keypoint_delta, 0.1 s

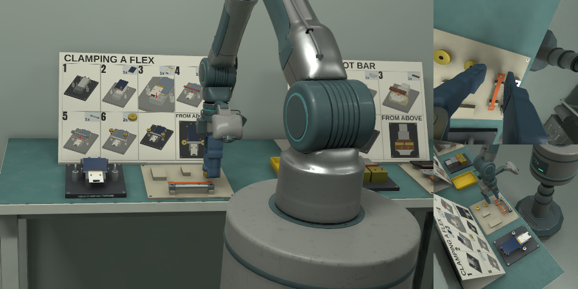R 40 681 1650, 3 98 -17, 19 -17 -97, 38. Camera 727, 2 34 94, 100 -7 0

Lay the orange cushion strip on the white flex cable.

R501510498503497484497503517
